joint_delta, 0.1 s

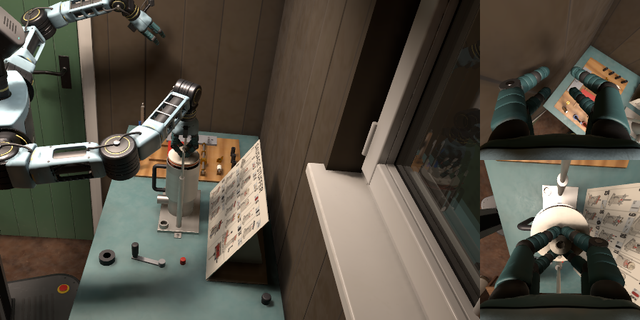R joints 96 17 -80 64 -88 97 -118, 571 -68 1047, 4 10 -99, 97 -25 2, 0, tips 20 -5 131, 19 9 132, -19 9 132, -19 -7 132. L joints 146 66 -122 88 -98 75 -52, 579 463 1226, 66 24 -71, 34 -94 0, 30, tips 19 23 131, 19 -23 131, -19 -23 131, -19 23 131. Torso joints 676. Base. Camera 233 -1234 1870, 35 75 -57, 93 -34 13

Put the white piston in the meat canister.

R492503496508496492500500t499510495i500485493m500483492r500516492 L500500500500500500500501t500500500i500500500m500500500r500500500 B500500500
